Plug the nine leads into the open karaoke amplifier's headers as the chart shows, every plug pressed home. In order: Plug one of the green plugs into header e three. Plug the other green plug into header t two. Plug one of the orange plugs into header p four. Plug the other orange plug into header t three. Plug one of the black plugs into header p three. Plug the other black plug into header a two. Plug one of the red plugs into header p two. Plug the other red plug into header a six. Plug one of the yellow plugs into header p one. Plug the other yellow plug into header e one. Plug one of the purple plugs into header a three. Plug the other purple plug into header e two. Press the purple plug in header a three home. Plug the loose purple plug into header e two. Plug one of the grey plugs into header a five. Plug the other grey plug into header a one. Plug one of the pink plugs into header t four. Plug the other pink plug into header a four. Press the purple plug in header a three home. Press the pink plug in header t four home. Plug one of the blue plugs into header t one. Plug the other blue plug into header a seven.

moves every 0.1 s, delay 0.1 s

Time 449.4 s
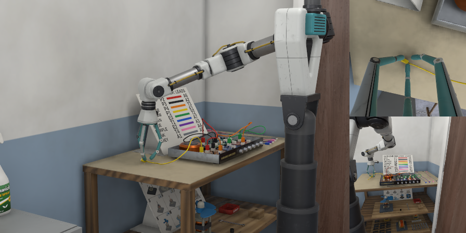C509 R473628775494600506564509423023t500482700i515509700m485509699e565526782

R500500499t500500499
R499500497
R499500494
R498500494
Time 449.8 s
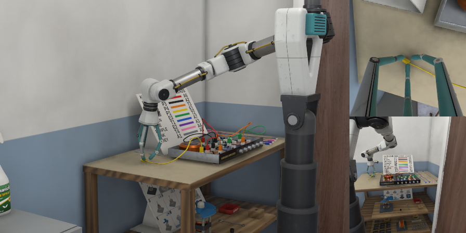C509 R473628776490599511563515424023t500482699i515509700m485509699e566526783

R499502495
R499504497
R500506497t500501500
R501507497
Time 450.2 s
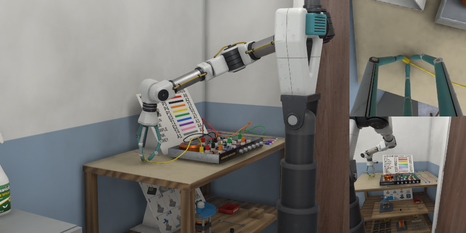C509 R472629775489599511563515424024t500481699i515509700m485509699e565526782

Rt500503499i495497498m504498499
Rt500504499i494496498m505497499
hold
Rm503498499
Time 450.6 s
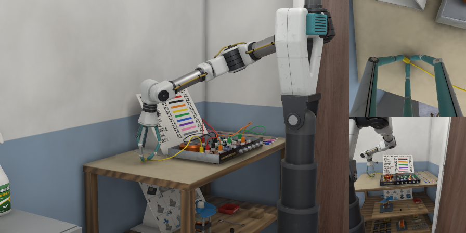C509 R472629775489599511563516424020t500481699i512507698m486508699e565527782

R502506498i499500500
hold
hold
R502501497506497504500
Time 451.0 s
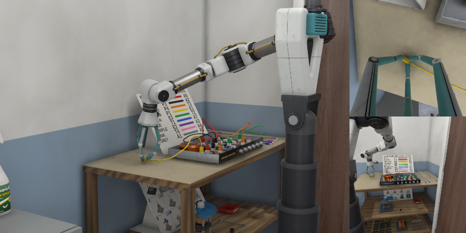C509 R472629775489599511563516424019t500481699i510506698m486508698e565527782

R502497496511495508500
R502496496510495508500
R502496497m503498500
R502497500t500501500i499499500m503498500
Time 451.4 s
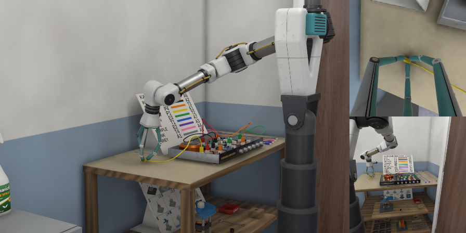C509 R472629775482597519564526428015t500484698i510506698m487507698e568527785

R502499502499499499500t500501500
R502500504496495496500
R501500505493491492500m502499499
R499500505491489491500
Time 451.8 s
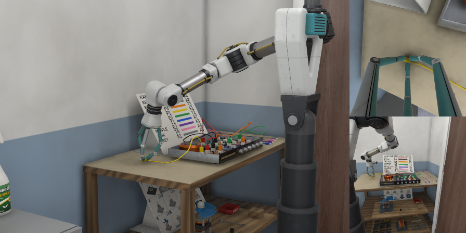C509 R472629776482597519566526429014t500485698i510505698m488506699e569527786

R497500503491489490500
R497500502492490490500
R497499501492490490500
R497500500493491490500
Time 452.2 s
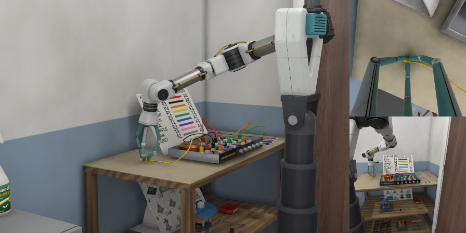C509 R472629777490599507576512436013t500485698i510505698m489506698e565526783

R497500500493492490500
R497501500493492489500
R497501499493492490500
R498501497495494492500t500502500i498500499m503499499
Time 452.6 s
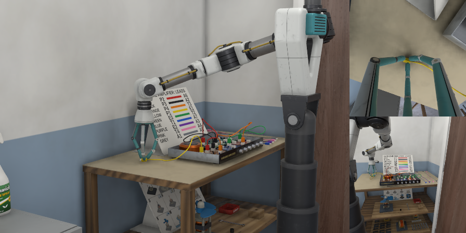C509 R471629777501600498582498443013t500485698i510505698m489506698e558526774

hold
hold
hold
hold
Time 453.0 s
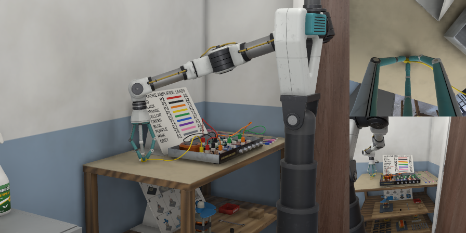C509 R471629777508599494585490448013t500486698i510505698m489507698e551527762

hold
hold
Rt500500501i499500500m502498499
Rt500498501i502502501m499500500
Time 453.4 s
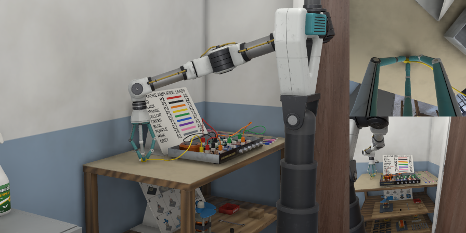C509 R471629777508599494585490448013t500486698i509505698m489507698e551527762

Rt500496501i505504501m496501501
Rt500496501i506504501m496502501
Rm496502501
Rm498501501
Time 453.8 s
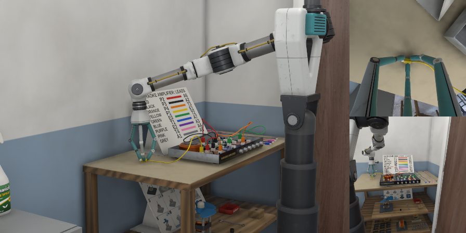C509 R471630777508599494585490448021t500483699i514508699m486508699e551527761

R502496499t500499500
R502493499
R502491498501503502500t500501500m501500500
R503491495503508503500t500501500
